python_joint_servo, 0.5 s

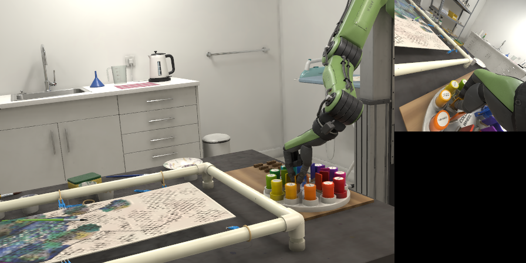R joints 17 37 49 -93 122, 335 -589 76, -3 -7 -100, -78 -62 7, 0, tips 15 39 125, 16 55 126, 7 45 63, -10 43 56. Torso joints 852. Base. Camera 1370 -1036 450, -96 18 -21, 20 98 -7
arm.servo_j([0.305, 0.644, 0.849, -1.625, 2.130])
arm.gripper.move(0.000)
arm.move_thumb(0.015, 0.039, 0.125)
arm.move_index(0.016, 0.055, 0.126)
arm.move_middle(0.007, 0.045, 0.063)
arm.move_ring(-0.010, 0.043, 0.056)
torso.move(0.852)
base.move(0.000, 0.000, 0.000)

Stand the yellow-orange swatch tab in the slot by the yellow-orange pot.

arm.servo_j([0.293, 0.650, 0.885, -1.655, 2.133])
arm.gripper.move(0.005)
arm.move_thumb(0.015, 0.032, 0.125)
arm.move_index(0.015, 0.062, 0.126)
arm.move_middle(0.007, 0.044, 0.067)
arm.move_ring(-0.010, 0.042, 0.061)
